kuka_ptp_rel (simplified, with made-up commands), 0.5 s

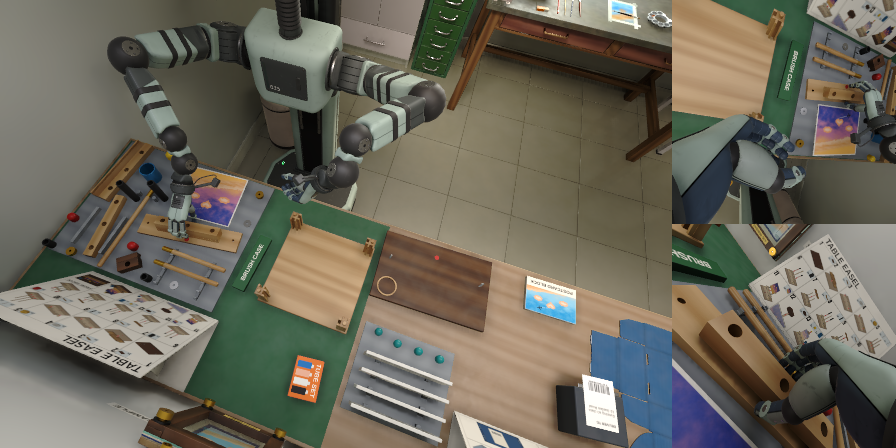R joints 116 29 43 101 28 30 -31, 613 -146 43, 25 3 -97, 96 11 25, 48, tips 13 9 105, 18 70 105, 3 70 105, -10 70 102. L joints 130 49 64 94 56 -52 33, 474 141 244, -32 -91 -28, -39 -14 91, 20, tips 12 -23 105, 18 -55 105, 4 -55 105, -10 -56 102. Torso joints 645. Base. Camera 866 380 962, -41 -10 -91, -31 95 3

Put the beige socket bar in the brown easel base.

R: GRIP(32.9)
R: SET_thumb({thumb_x 0.0, thumb_y 6.3, thumb_z 0.0})
R: SET_index({index_x 0.0, index_y -8.6, index_z -0.1})
R: SET_middle({middle_x 0.0, middle_y -8.4, middle_z 0.0})
R: SET_ring({ring_x 0.0, ring_y -8.2, ring_z 0.0})
L: GRIP(19.1)
